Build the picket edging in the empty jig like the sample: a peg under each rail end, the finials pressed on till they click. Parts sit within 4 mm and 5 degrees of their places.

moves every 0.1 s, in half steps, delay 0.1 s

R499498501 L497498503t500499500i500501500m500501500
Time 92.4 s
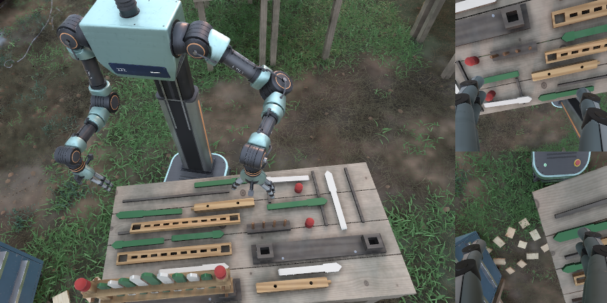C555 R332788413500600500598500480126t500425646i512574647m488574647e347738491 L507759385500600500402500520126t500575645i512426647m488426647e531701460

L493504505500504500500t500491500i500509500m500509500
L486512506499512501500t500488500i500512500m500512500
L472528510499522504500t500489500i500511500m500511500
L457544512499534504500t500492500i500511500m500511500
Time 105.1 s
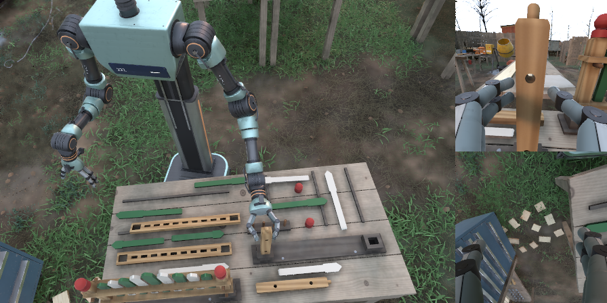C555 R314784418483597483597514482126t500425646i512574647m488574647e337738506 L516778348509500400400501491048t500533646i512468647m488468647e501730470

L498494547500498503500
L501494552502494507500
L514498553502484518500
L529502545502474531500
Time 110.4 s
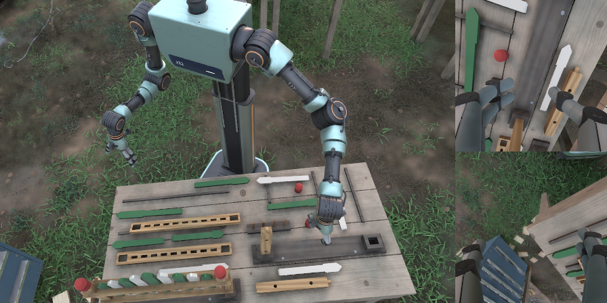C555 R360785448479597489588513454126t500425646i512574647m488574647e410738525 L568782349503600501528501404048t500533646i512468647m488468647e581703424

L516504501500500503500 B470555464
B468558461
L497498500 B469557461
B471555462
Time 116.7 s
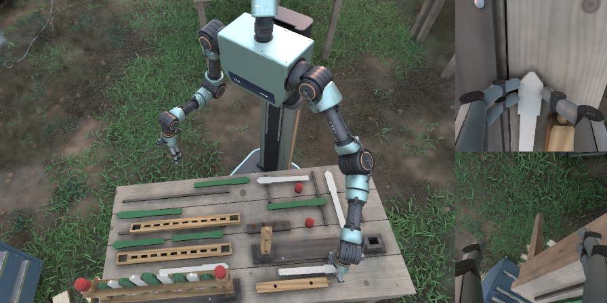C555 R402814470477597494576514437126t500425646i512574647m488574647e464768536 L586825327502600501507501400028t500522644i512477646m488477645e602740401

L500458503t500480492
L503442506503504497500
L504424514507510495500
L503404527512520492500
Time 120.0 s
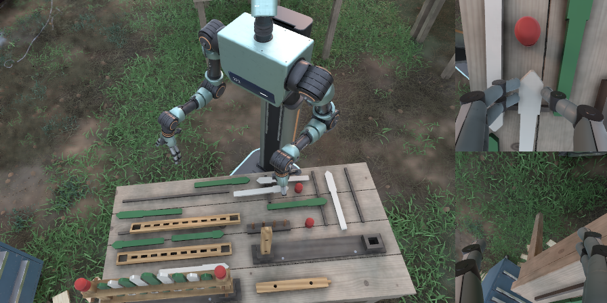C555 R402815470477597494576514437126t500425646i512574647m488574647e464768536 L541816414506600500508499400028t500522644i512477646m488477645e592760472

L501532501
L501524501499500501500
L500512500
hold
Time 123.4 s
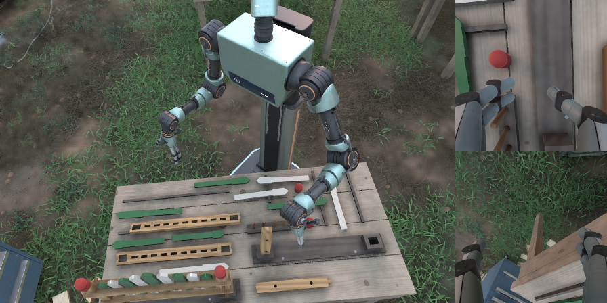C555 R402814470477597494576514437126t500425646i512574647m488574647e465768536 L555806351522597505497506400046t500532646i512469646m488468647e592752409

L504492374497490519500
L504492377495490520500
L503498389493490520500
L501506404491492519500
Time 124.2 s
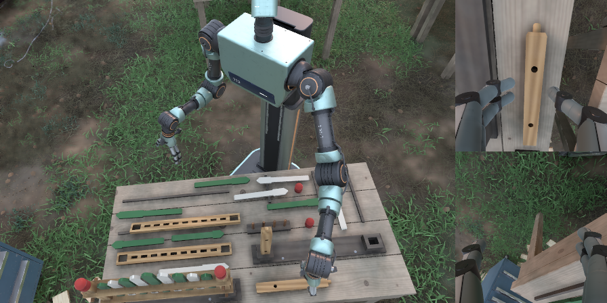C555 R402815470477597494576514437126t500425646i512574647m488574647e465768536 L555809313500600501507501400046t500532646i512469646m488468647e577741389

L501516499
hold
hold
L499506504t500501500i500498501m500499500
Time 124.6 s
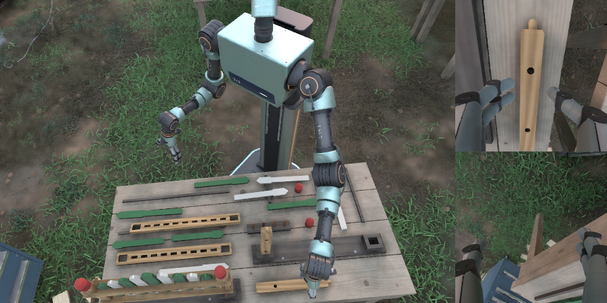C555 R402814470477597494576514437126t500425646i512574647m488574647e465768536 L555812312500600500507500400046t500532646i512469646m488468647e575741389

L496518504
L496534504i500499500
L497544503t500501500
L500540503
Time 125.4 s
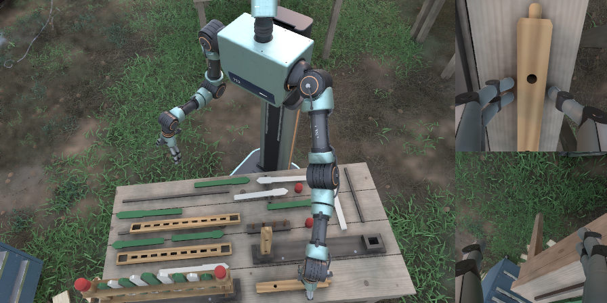C555 R402815470477597494576514437126t500425646i512574647m488574647e465768536 L554824313500600499507499400048t500533646i512468646m488467647e569741388

hold
hold
Lt500496500i500504500m500505500
Lt500488500i500512500m500512500
Lt500492498i500506499m500506499
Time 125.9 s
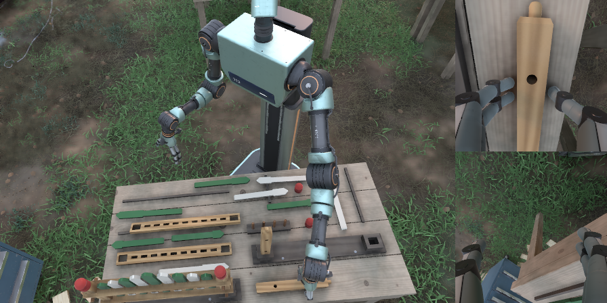C555 R402815470477597494576514437126t500425646i512574647m488574647e465768536 L554824313500600499507499400040t500529646i512472647m488472647e569740388

Lt500498500i500502500m500503500
Lt500496499i500502499m500503499
Lt500484496i500512497m500513497
Lt500473489i500521493m500521493
Lt500470486i500524492m500525491
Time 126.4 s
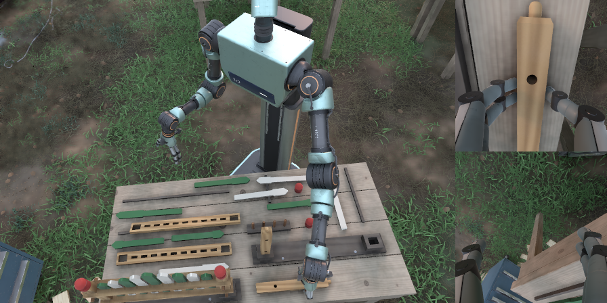C555 R402815470477597494576514437126t500425646i512574647m488574647e465768536 L554824313500600499507499400031t500524645i512476646m488476646e569740388

Lt500472487i500523492m500524491
L500490503
L500484503t500473488
L500474503
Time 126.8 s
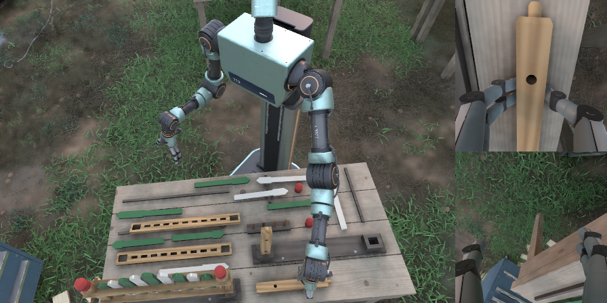C555 R402815470477597494576514437126t500425646i512574647m488574647e465768536 L554823313500600499507499400030t500523645i512476646m488476646e569741388

L501466501
L500456503i500522493m500523492
L500452503
L500452503
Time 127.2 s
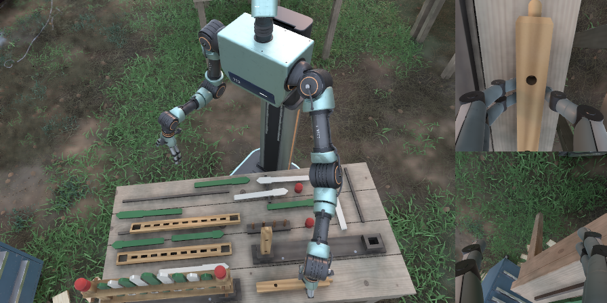C555 R402814470477597494576514437126t500425646i512574647m488574647e465768536 L554816313500600499507499400030t500523645i512476646m488476646e574741389

L500454500t500474489
L500464503m500522492
L500474503i500521493
Lt500475489
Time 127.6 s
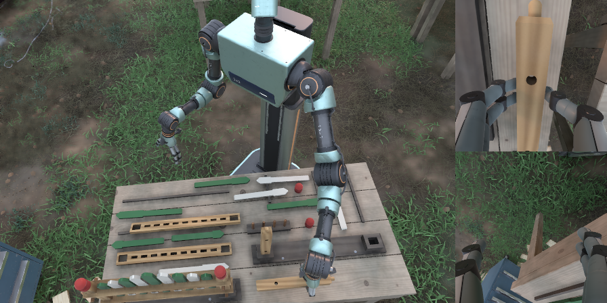C555 R402815470477597494576514437126t500425646i512574647m488574647e465768536 L554808313500600499507499400030t500523645i512476646m488476647e577741389

hold
L499496501
hold
R500498503 L500494503
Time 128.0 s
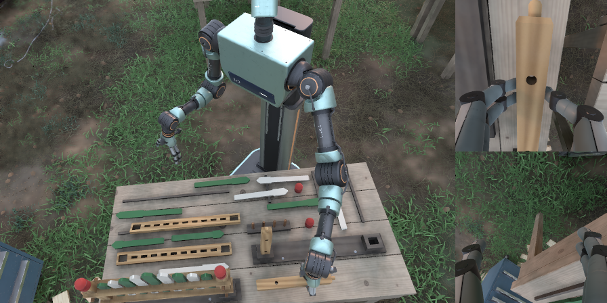C555 R402815470477597494576514437126t500425646i512574647m488574647e465768536 L554808313500600499507499400030t500523645i512476646m488476647e577741389

R500490503e499494499 L500488503e499492499
R500478503e499480499 L500476503e499478499
R500464503e500464497 L500460503e497464497
R500452503e497456497 L500448503e499456499
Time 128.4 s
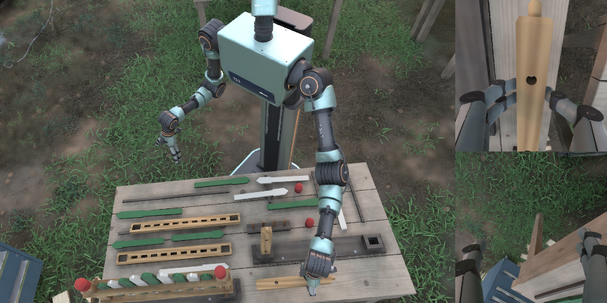C555 R402811470477597494576514437126t500425646i512574647m488574647e464764536 L554805313500600499507499400030t500523645i512476646m488476647e577737389

R500444503e497456497 L500442503e501452499
R499446501e497456497 L502444504e501454499
R499454501e497456497 L502452504e499456499
R500454503e500456497 L500452503e497454497
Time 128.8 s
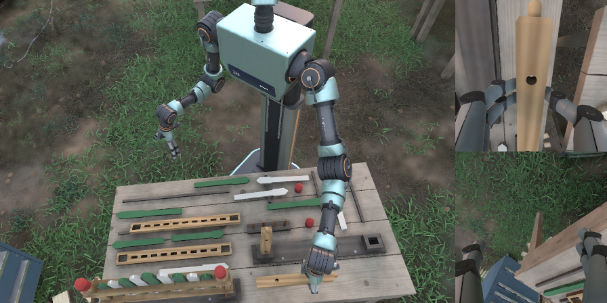C555 R402801470476597494576514437126t500425646i512574647m488574647e464755536 L554794313500600499507499400030t500523645i512476646m488476647e578727389

R500456503e500456497 L499454501e496456499
R500458503e500458497 L500454503e496456499
R500458503e500458497 L499454504e496456499
R500454503e500456497 L500452503e499456499
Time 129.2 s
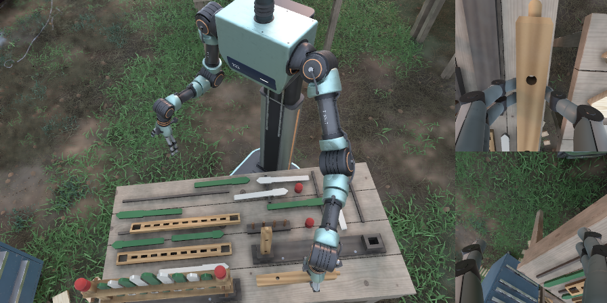C555 R402792470477597494576514437126t500425646i512574647m488574647e464746536 L554785313500600499507499400030t500523645i512476646m488476647e578718389

R500458503e500456497 L500458503e496456499
R500472503e503460497 L500470503e493460499
hold
hold
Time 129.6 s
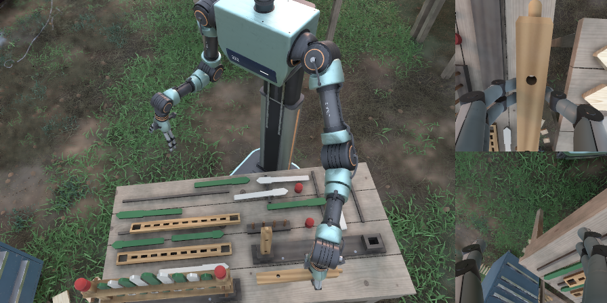C555 R402784470477597494576514437126t500425646i512574647m488574647e465738536 L554778313500600499507499400030t500523645i512476646m488476647e577711389

hold
hold
hold
L510500504494502495500
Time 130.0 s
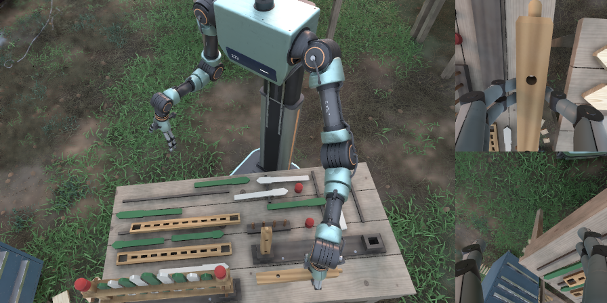C555 R402785470477597494576514437126t500425646i512574647m488574647e465738536 L554778313500600499507499400030t500523645i512476646m488476647e577711389

L522506506489506488500
L536512511480510477500
L547514513472516469500
L559514518464520462500
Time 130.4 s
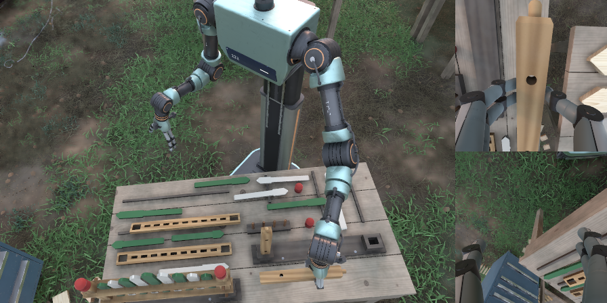C555 R402785470477597494576514437126t500425646i512574647m488574647e465738536 L560780313512599489501489401030t500523645i512476646m488476647e583716396

L571508526458524454500
L578496533455526451500
L583488540456528450500
L587478544459526450500
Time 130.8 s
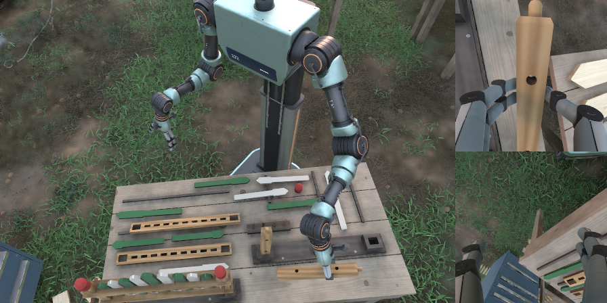C555 R402785470477597494576514437126t500425646i512574647m488574647e464738536 L575781318537582457476464410030t500523645i512476646m488476647e598721411

L592472551459526447500
L593464555461528448500
L595460559463528448500
L594458560468530446500
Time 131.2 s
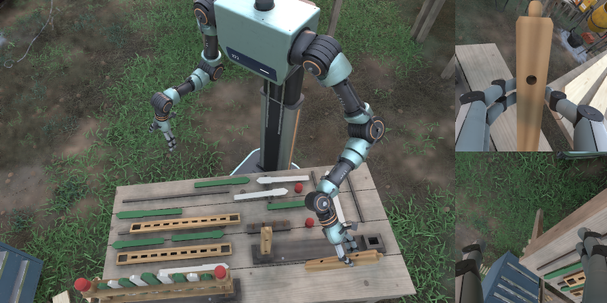C555 R402785470477597494576514437126t500425646i512574647m488574647e464738536 L594775327550549428444455430030t500523645i512476646m488476646e616716427

L591458563470532446500
L587458568473538446500
L580462570478542447500
L573468571483546453500
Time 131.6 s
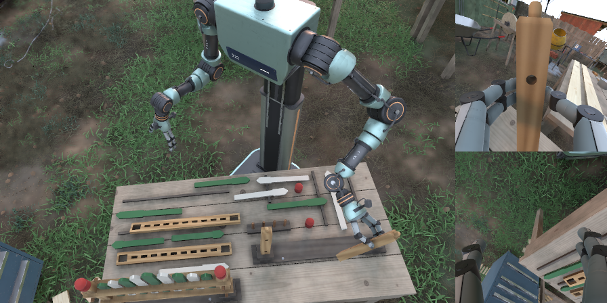C555 R402785470477597494576514437126t500425646i512574647m488574647e464738536 L613766340541515410415471456030t500523645i512476646m488476646e630702437

L563476568488546460500
L552488555493540466500
L543498542497532473500
L528504523499520483500
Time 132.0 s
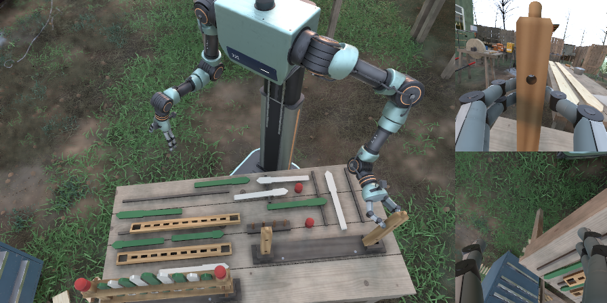C555 R402785470477597494576514437126t500425646i512574647m488574647e464738536 L625762352513501401401494487030t500523645i512476646m488476646e637691441

L515510508500510492500
hold
L500500500
hold
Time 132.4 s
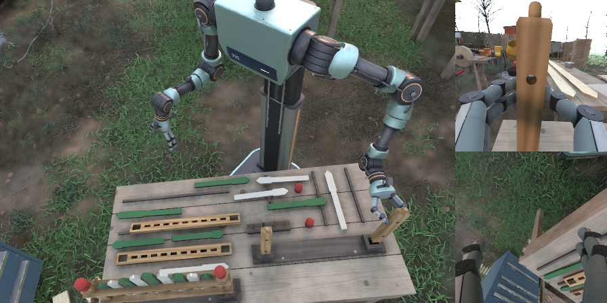C555 R402785470477597494576514437126t500425646i512574647m488574647e464738536 L628764354506500400400500494030t500523645i512476646m488476646e637691442

hold
L497506503500498500500
L496514502
L496520502500498500500
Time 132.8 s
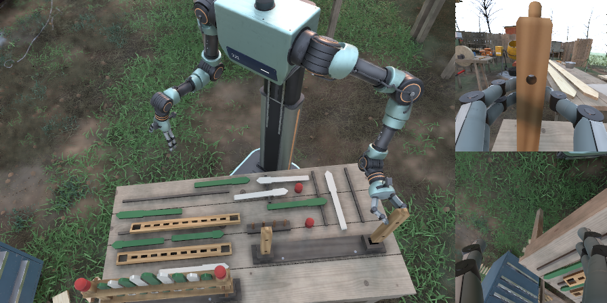C555 R402785470477597494576514437126t500425646i512574647m488574647e464738536 L627766353507500400400500493030t500523645i512476646m488476646e636694443

L497522503
L497520503
L500520503
L500524503
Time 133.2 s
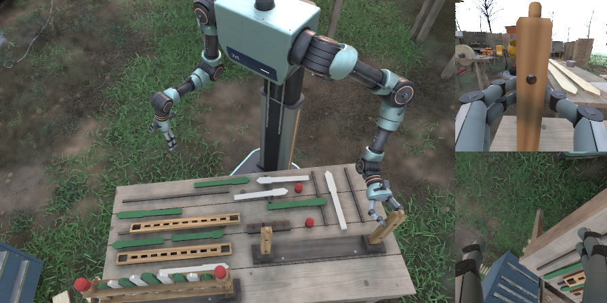C555 R402785470477597494576514437126t500425646i512574647m488574647e464738536 L627771354508500400400500492030t500523645i512476646m488476646e633700446

L499530501
L499530501
L499526501
L500518503
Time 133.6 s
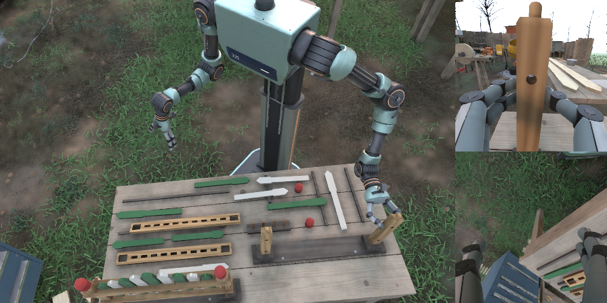C555 R402785470477597494576514437126t500425646i512574647m488574647e464738536 L627777354508500400400500492030t500523645i512476646m488476646e628707448

L500510503
hold
L499500501
hold
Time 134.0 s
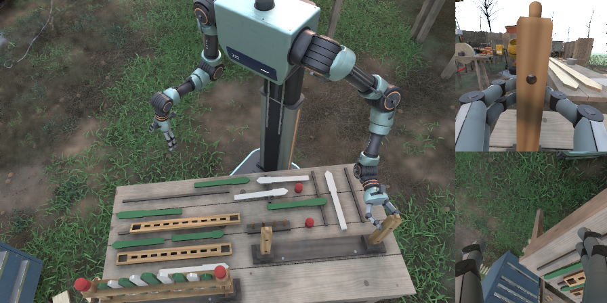C555 R402785470477597494576514437126t500425646i512574647m488574647e464738536 L627778354508500400400500492030t500523645i512476646m488476646e627708448

hold
L500498500
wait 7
Lt500476490i500520493m500521492
Lt500488496i500510497m500511497
Lt500501500i500500501m500500501
Lt500502500i500498500m500498500
Lt500502500i500497500m500497500
Lt500503500i500496500m500496500
Lt500506500i500494500m500494500
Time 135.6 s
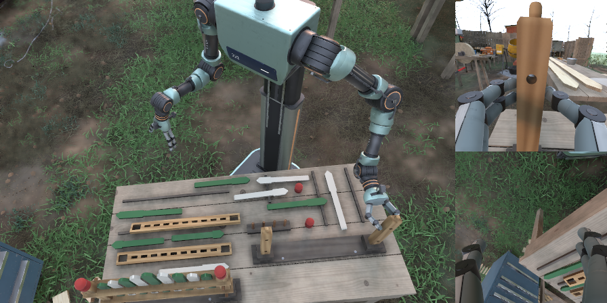C555 R402785470477597494576514437126t500425646i512574647m488574647e464738536 L627778353508500400400500492036t500527645i512473647m488473647e627708448

Lt500506500
hold
hold
hold
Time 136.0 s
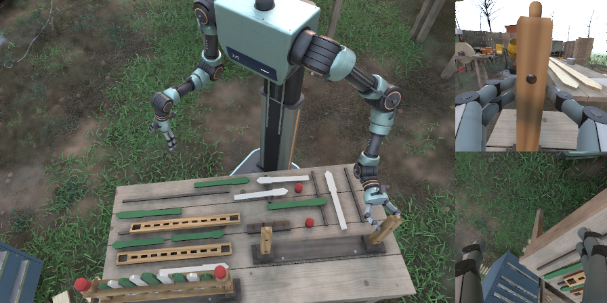C555 R402785470477597494576514437126t500425646i512574647m488574647e464738536 L627778353508500400400500492047t500532645i512468647m488468647e627708448

L500498506
L499498513
L498498523
L497496533
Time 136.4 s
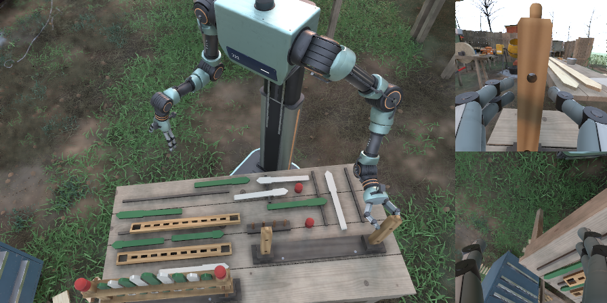C555 R402785470477597494576514437126t500425646i512574647m488574647e464738536 L627778356508500400400500492047t500532645i512468647m488468647e628707450

L496492540497498503500
L494488546495494509500
L492484539487486526500
L491482522478478545500
